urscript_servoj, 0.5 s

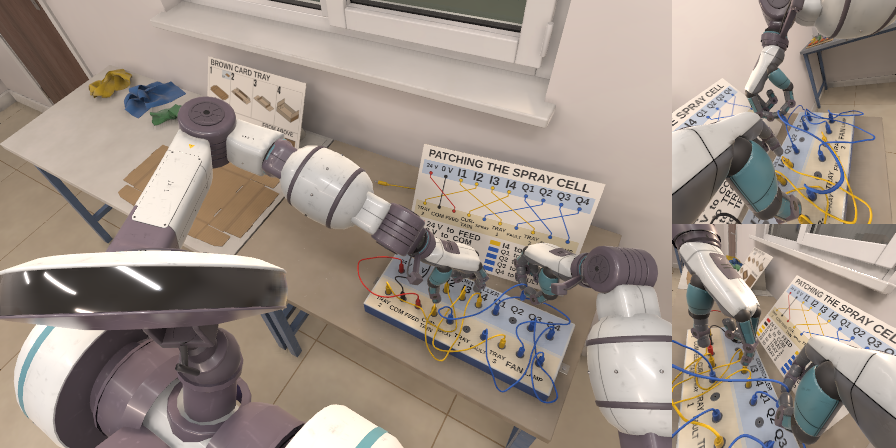R joints 60 52 -25 106 81 -76 -10, 673 -270 145, -19 15 -97, 71 70 -3, 0, tips 24 45 134, 28 65 136, 9 55 79. L joints 121 27 -108 117 54 -45 63, 598 -142 146, -9 -10 -99, -70 71 0, 49, tips 21 -11 154, 22 -105 155, 9 -54 93. Torso joints 422. Base. Camera 85 -299 1084, 46 42 -78, 54 -83 -14
servoj([1.0393, 0.9096, -0.4420, 1.8438, 1.4208, -1.3339, -0.1718]) # right
rq_move(255) # right
set_thumb([0.024, 0.045, 0.134]) # right
set_index([0.028, 0.065, 0.136]) # right
set_middle([0.009, 0.055, 0.079]) # right
servoj([2.1043, 0.4743, -1.8846, 2.0355, 0.9504, -0.7896, 1.0976]) # left
rq_move(150) # left
set_thumb([0.021, -0.011, 0.154]) # left
set_index([0.022, -0.105, 0.155]) # left
set_middle([0.009, -0.054, 0.093]) # left
set_torso([0.422])
set_base([0.000, 0.000, 0.0000])

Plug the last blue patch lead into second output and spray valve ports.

servoj([0.9353, 0.9388, -0.4290, 1.8902, 1.3997, -1.2610, -0.1841]) # right
set_thumb([0.024, 0.051, 0.131]) # right
set_index([0.029, 0.059, 0.132]) # right
servoj([2.1017, 0.4768, -1.8846, 2.0349, 0.9506, -0.7850, 1.0969]) # left
set_thumb([0.022, -0.010, 0.153]) # left
set_index([0.022, -0.106, 0.155]) # left
set_base([0.000, 0.000, 0.0002])
